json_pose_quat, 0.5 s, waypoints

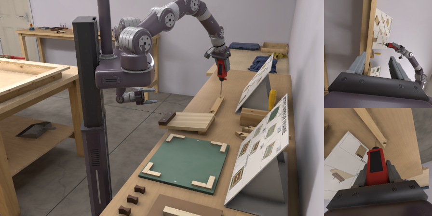R 568 162 227, 34 22 -91, -54 84 0, 46. L 202 360 7, 93 -35 13, -12 5 99, 66. Base. Camera -14 -1342 659, 14 91 -39, 99 -15 0
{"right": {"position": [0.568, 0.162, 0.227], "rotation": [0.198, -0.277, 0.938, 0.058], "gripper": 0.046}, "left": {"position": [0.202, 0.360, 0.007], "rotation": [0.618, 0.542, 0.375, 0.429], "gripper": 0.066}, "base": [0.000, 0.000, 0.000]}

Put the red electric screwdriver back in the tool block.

{"right": {"position": [0.568, 0.161, 0.228], "gripper": 0.036}, "left": {"position": [0.201, 0.360, 0.007]}, "base": [0.024, 0.137, -0.002]}
